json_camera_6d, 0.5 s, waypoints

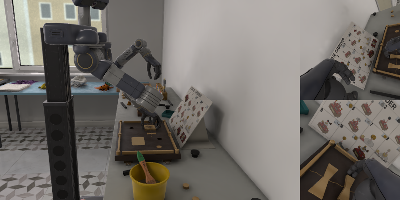R 1 155 1312, -2 96 28, 100 0 9, 67, tips 14 5 125, 24 87 126, 6 88 125, -10 43 56, -22 42 51. L 21 -148 1476, -2 97 26, -82 -16 54, 21, tips 15 -29 124, 24 -65 126, 7 -65 126, -10 -40 66, -21 -39 60. Base. Camera 555, 2 -96 -26
{"right": {"position": [0.001, 0.155, 1.312], "rotation": [-0.090, -0.278, 0.956, 0.996, -0.002, 0.093], "gripper": 0.067, "thumb": [0.014, 0.005, 0.125], "index": [0.024, 0.087, 0.126], "middle": [0.006, 0.088, 0.125], "ring": [-0.010, 0.043, 0.056], "little": [-0.022, 0.042, 0.051]}, "left": {"position": [0.021, -0.148, 1.476], "rotation": [-0.568, 0.206, -0.797, -0.823, -0.161, 0.545], "gripper": 0.021, "thumb": [0.015, -0.029, 0.124], "index": [0.024, -0.065, 0.126], "middle": [0.007, -0.065, 0.126], "ring": [-0.010, -0.040, 0.066], "little": [-0.021, -0.039, 0.060]}, "base": [0.000, 0.000, 0.000]}

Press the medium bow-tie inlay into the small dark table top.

{"right": {"position": [0.002, 0.145, 1.308], "rotation": [-0.089, -0.273, 0.958, 0.994, 0.039, 0.104], "gripper": 0.039, "thumb": [0.015, 0.017, 0.125], "index": [0.024, 0.073, 0.126], "middle": [0.006, 0.073, 0.126], "ring": [-0.010, 0.040, 0.066], "little": [-0.021, 0.039, 0.060]}, "left": {"position": [0.021, -0.148, 1.476], "rotation": [-0.566, 0.201, -0.800, -0.824, -0.166, 0.541], "gripper": 0.021, "thumb": [0.015, -0.029, 0.125], "index": [0.023, -0.064, 0.126], "middle": [0.007, -0.065, 0.126], "ring": [-0.010, -0.040, 0.066], "little": [-0.021, -0.039, 0.060]}, "base": [0.000, 0.000, 0.000]}
